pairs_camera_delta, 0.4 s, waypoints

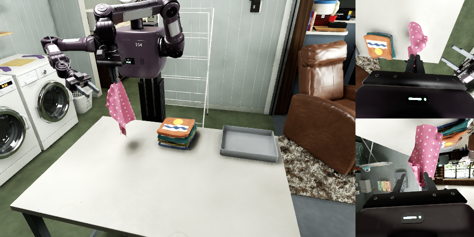R -403 -121 1077, 78 57 -27, 56 -42 72, 46. L -274 -168 1003, 2 83 55, -98 -10 18, 4. Base. Camera 1513, -1 -86 -51

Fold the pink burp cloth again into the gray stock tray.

R: position x=+12 y=+5 z=-15 rotation rx=-0.9 ry=+3.4 rz=-0.1 | L: position x=-2 y=+8 z=-13 rotation rx=-0.7 ry=-10.5 rz=-6.3 grip=+1 | base forward=+0 left=+0 turn_left=+0.0
